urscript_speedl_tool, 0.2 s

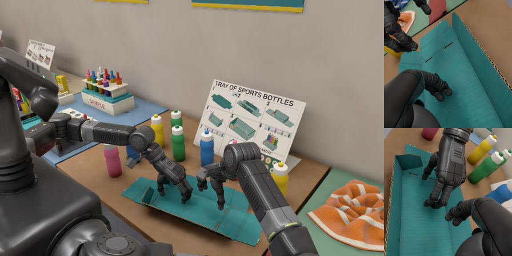R 33 597 677, -3 100 0, -49 -2 87, 81, tips 15 -1 124, 24 95 125, 6 95 125, -10 40 66, -21 39 60. L -91 671 767, 0 100 0, -92 0 40, 68, tips 15 -5 124, 24 -88 125, 6 -88 125, -10 -40 66, -22 -39 60. Base. Camera 699, -2 48 88, 100 4 0

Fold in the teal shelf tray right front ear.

speedl(in_tool([0.000, 0.000, 0.000, 0.00, 0.00, 0.00]), a=5) # right
rq_move(41) # right
set_thumb([0.000, 0.000, 0.000]) # right
set_index([0.000, 0.000, 0.000]) # right
set_middle([0.000, 0.000, 0.000]) # right
set_ring([0.000, 0.000, 0.000]) # right
set_little([0.000, 0.000, 0.000]) # right
speedl(in_tool([0.001, -0.003, 0.036, 0.00, 0.00, 0.02]), a=5) # left
rq_move(73) # left
set_thumb([0.000, 0.000, 0.000]) # left
set_index([0.000, 0.000, 0.000]) # left
set_middle([0.000, 0.000, 0.000]) # left
set_ring([0.000, 0.000, 0.000]) # left
set_little([0.000, 0.000, 0.000]) # left
set_base([0.000, 0.000, 0.00])
